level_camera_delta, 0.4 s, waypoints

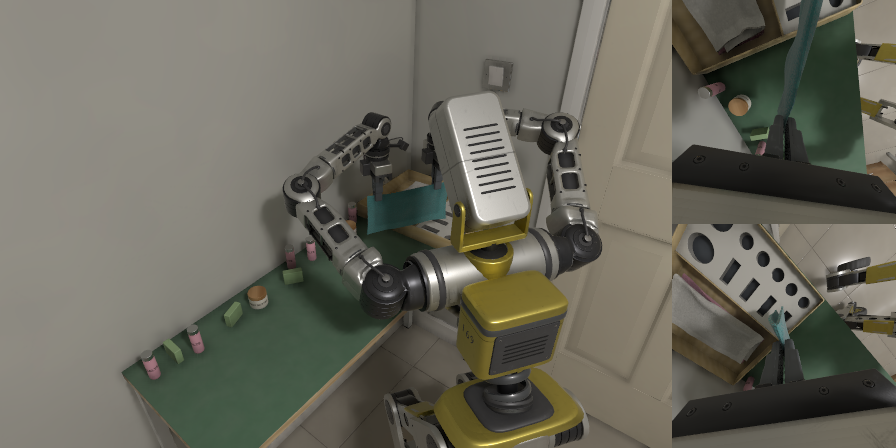R 249 688 1203, 0 100 0, 26 0 -97, 5. L 76 689 1157, 0 100 0, 26 0 -97, 5. Base. Camera 886, -3 56 83, 100 6 0

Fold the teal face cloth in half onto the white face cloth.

R502500504501499500499 L501500502501499500495 B500500500
